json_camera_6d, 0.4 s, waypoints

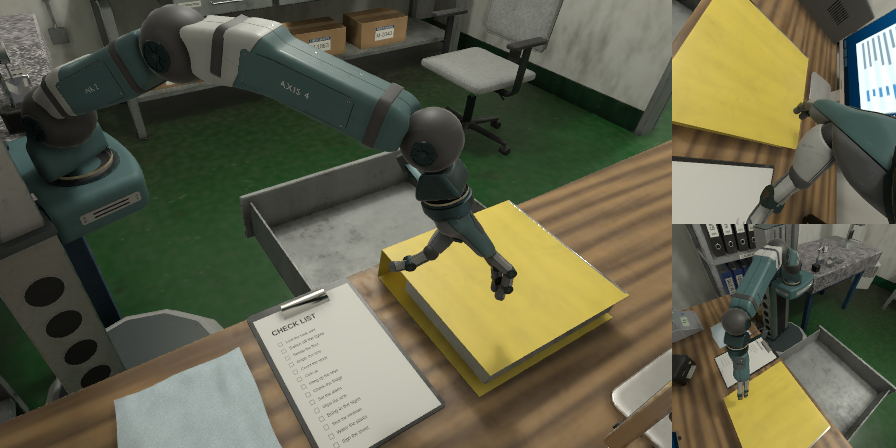R 159 91 676, -30 83 46, 95 23 20, 96, tips 15 -36 106, 21 130 107, 4 130 108. Camera 826, 2 -76 -65
{"arm": {"position": [0.159, 0.091, 0.676], "rotation": [-0.059, -0.502, 0.863, 0.953, 0.230, 0.199], "gripper": 0.096, "thumb": [0.015, -0.036, 0.106], "index": [0.021, 0.130, 0.107], "middle": [0.004, 0.130, 0.108]}}

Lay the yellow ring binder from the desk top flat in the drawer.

{"arm": {"position": [0.186, 0.154, 0.659], "rotation": [0.390, -0.560, 0.731, 0.907, 0.371, -0.200], "gripper": 0.096, "thumb": [0.015, -0.036, 0.106], "index": [0.021, 0.130, 0.107], "middle": [0.004, 0.130, 0.108]}}
